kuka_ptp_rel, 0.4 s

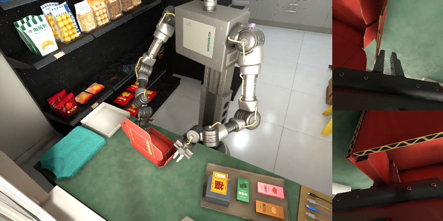R joints 35 16 -72 66 -22 -48 85, 553 -112 22, 44 6 -90, -9 100 2, 9. L joints 13 22 -17 93 -58 -53 89, 514 220 120, 41 -25 -88, -10 94 -32, 15. Torso joints 928. Base. Camera 930 678 1073, -45 -57 -69, -74 67 -6

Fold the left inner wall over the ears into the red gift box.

R: PTP_REL {A1 0.01, A2 -0.15, A3 -0.21, A4 -0.07, A5 0.35, A6 -0.35, A7 -0.23}
R: GRIP(0.0)
L: PTP_REL {A1 0.30, A2 -0.43, A3 -0.31, A4 -0.02, A5 -0.07, A6 -0.73, A7 0.22}
L: GRIP(15.7)
